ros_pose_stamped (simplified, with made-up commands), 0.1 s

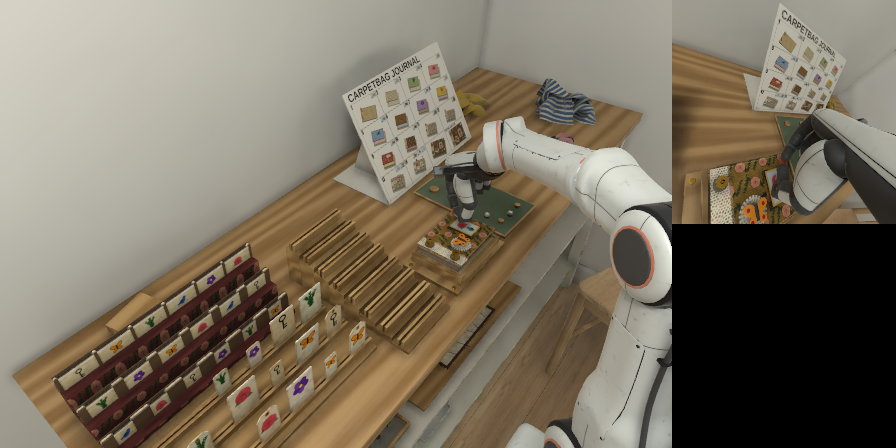R 506 -368 893, -1 -1 -100, 74 -68 1, 0, tips 25 51 154, 26 81 156, 9 64 89, -14 61 80, -31 59 72. Base. Camera 92 474 1634, 52 -56 -65, -75 -66 -3
pose: {position: {x: 0.5062, y: -0.3676, z: 0.8930}, orientation: {x: 0.915, y: 0.403, z: -0.005, w: 0.006}}
gripper: {position: 0.0000}
thumb: {thumb_x: 0.0248, thumb_y: 0.0515, thumb_z: 0.1542}
index: {index_x: 0.0261, index_y: 0.0805, index_z: 0.1564}
middle: {middle_x: 0.0089, middle_y: 0.0642, middle_z: 0.0892}
ring: {ring_x: -0.0142, ring_y: 0.0606, ring_z: 0.0798}
little: {little_x: -0.0311, little_y: 0.0591, little_z: 0.0723}
base: {forward: 0.0000, left: 0.0000, turn_left: 0.000}

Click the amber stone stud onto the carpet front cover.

pose: {position: {x: 0.5009, y: -0.3337, z: 0.8836}, orientation: {x: 0.924, y: 0.383, z: -0.004, w: 0.000}}
thumb: {thumb_x: 0.0264, thumb_y: 0.0624, thumb_z: 0.1491}
index: {index_x: 0.0279, index_y: 0.0710, index_z: 0.1512}
middle: {middle_x: 0.0090, middle_y: 0.0642, middle_z: 0.0891}
ring: {ring_x: -0.0144, ring_y: 0.0610, ring_z: 0.0795}
little: {little_x: -0.0304, little_y: 0.0587, little_z: 0.0727}
base: {forward: 0.0001, left: -0.0002, turn_left: 0.000}
